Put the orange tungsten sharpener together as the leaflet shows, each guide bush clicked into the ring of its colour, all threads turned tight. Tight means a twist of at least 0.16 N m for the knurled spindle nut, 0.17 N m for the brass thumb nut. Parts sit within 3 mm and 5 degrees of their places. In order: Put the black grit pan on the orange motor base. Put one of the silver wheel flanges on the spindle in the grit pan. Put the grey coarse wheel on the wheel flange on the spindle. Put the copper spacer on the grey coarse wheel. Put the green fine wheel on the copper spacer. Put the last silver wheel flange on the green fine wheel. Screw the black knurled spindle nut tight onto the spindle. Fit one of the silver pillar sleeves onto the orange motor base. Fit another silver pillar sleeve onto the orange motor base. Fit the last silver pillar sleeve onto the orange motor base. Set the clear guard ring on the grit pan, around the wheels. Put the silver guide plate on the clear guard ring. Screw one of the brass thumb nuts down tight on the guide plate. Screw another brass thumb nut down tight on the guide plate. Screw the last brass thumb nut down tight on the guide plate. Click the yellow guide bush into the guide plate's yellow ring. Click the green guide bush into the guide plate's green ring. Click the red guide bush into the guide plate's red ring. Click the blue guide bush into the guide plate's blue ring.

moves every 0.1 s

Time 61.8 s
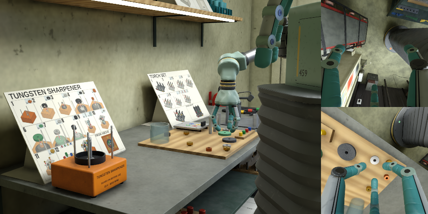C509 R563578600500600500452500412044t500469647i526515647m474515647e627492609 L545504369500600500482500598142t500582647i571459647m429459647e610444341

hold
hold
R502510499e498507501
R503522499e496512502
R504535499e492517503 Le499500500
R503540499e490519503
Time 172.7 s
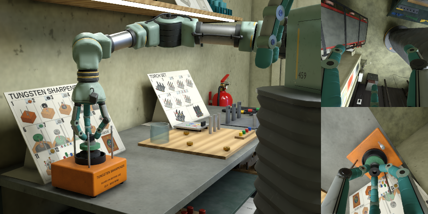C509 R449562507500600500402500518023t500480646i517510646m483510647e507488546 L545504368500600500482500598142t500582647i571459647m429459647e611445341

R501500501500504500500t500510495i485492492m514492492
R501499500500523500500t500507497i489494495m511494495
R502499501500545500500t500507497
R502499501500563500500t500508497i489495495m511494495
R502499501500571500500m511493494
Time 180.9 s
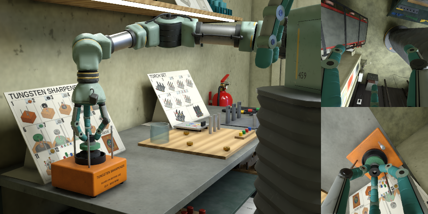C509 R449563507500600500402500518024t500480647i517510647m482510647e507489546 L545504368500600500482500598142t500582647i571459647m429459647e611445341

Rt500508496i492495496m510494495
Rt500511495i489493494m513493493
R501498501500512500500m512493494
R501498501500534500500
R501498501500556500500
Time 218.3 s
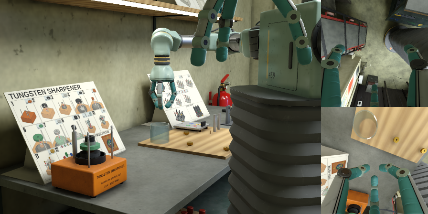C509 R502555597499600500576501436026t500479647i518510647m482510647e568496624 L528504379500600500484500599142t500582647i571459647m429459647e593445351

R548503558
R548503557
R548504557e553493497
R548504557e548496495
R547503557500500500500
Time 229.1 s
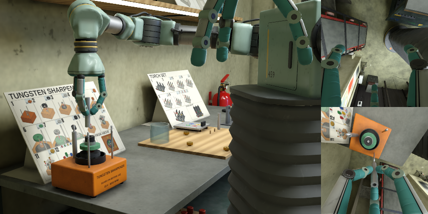C509 R452542491500600499576499435009t500487646i511506647m489506646e491489551 L528504379500600500484500599142t500582647i571459647m429459647e593445351

hold
hold
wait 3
R502499503
R502499504
hold
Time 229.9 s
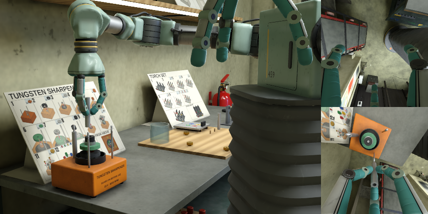C509 R452542491500600499576499435009t500487646i511506647m489506646e491489551 L528504379500600500484500599142t500582647i571459647m429459647e593445351

hold
hold
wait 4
R501505501
R500511501
R501513501
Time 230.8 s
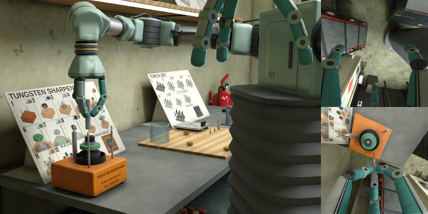C509 R452544491500600499576499436009t500487646i511506647m489506646e491490551 L528504379500600500484500599142t500582647i571459647m429459647e593445351

R501511501
R501508501
R501507501
hold
hold
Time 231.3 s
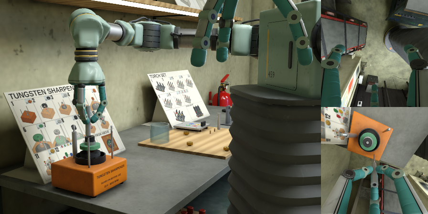C509 R452548491500600499576499435009t500487646i511506647m489506646e490493551 L528504379500600500484500599142t500582647i571459647m429459647e593445351

hold
R501499502
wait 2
R501508501
R501518501
R502529501
R502534501
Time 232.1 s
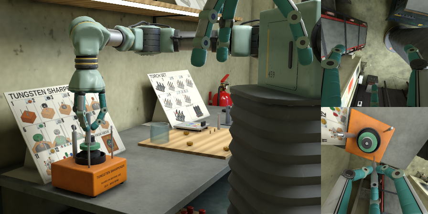C509 R452552491500600499576499435009t500487646i511506647m489506646e490496552 L528504379500600500484500599142t500582647i571459647m429459647e593445351

R501536502
R501536502
R501534502
R501530501
R502522501
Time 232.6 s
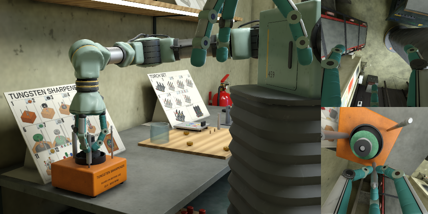C509 R451568492500600499576499435009t500487646i511506647m489506646e491505552 L528504379500600500484500599142t500582647i571459647m429459647e593445351

R502514501
R501506501
R501502501
hold
hold
hold
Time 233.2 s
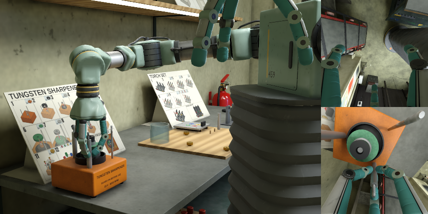C509 R452571491499600499576499435009t500487646i510506647m489506646e491507551 L528504379500600500484500599142t500582647i571459647m429459647e593445351

Rt500503499i495498498m505497498
Rt500499500i499500500m501500500
Rt500498500i501501500m499501500
Rt500497500i502501500m498501500
Rt500497500i503502500m497502500
Rt500496500i505503500m495503500
hold
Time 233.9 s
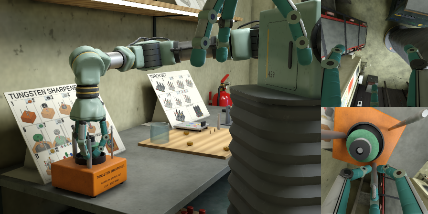C509 R451571491500600499576499435017t500483646i514508647m486508647e491507551 L528504379500600500484500599142t500582647i571459647m429459647e593445351

hold
Rm499501500
hold
R501492501
R501480501
R501462502
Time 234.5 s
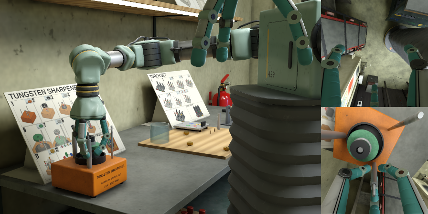C509 R452569491500600499576499435022t500481646i517509647m483510647e491506551 L528504379500600500484500599142t500582647i571459647m429459647e593445351

R502446502
R505443508t500498501i501501500m499501500
R511450516
R519467530t500498500
R527483544
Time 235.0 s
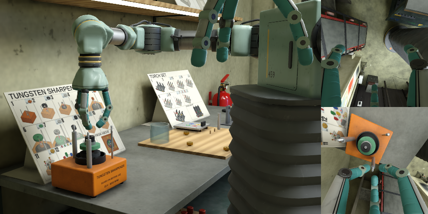C509 R454550495499600499576500436025t500479647i518510647m482510647e492494557 L528504379500600500483500599142t500582647i571459647m429459647e593445351

R533495556
R537501562
R540502564
R541503564
R541503564
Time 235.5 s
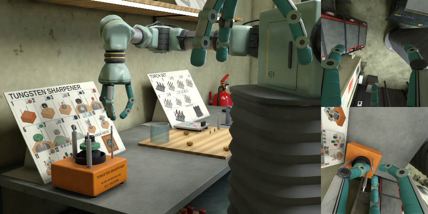C509 R468550519499600498576500435026t500479646i518510647m482511647e502494582 L528504379500600500484500599142t500582647i571459647m429459647e593445351

R540504563
R540503563
R539503563501501499500
R540503564
R540504564
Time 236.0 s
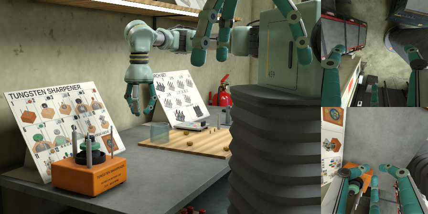C509 R484551545499600499576500435026t500479646i518510647m482511647e522496605 L528504379500600500483500599142t500582647i571459647m429459647e593445351

R540503563
R540504563
R540503563
R540503563
R540503563
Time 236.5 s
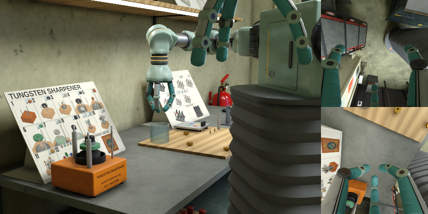C509 R500553570499600499576500435026t500479646i518510647m482511647e551497620 L528504379500600500484500599142t500582647i571459647m429459647e593445351

R540503562
R540503563
R540503563e567500507
R539503563e565501503
R540503562e561500498
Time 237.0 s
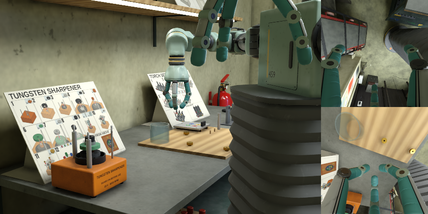C509 R516555596500600499576499435026t500479646i518510647m482511647e580497625 L528504379500600500484500599142t500582647i571459647m429459647e593445351

R540503562e557498495
R540503563e552495493
R540503563e545496492
R540503563
R540503563
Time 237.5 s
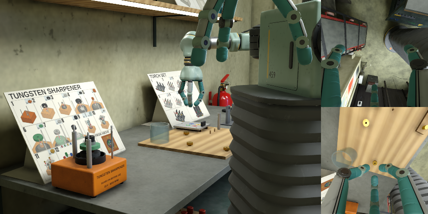C509 R530557619500600499576499435026t500479646i518510647m482511647e602496622 L528504379500600500484500599142t500582647i571459647m429459647e593445352

R540503563
R540503563
R540503562e517495494
R540503562e511497496
R540503562e506501498
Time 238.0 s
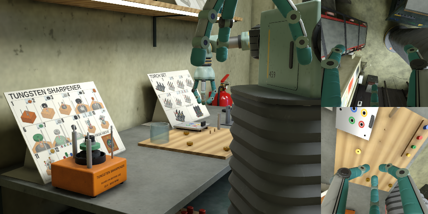C509 R547559647500600499576499435026t500479646i518510647m482511647e611493619 L528504379500600500483500599142t500582647i571459647m429459647e593445352

R540503563
R540503563502500500500
R538505559
R535506554
R527511542
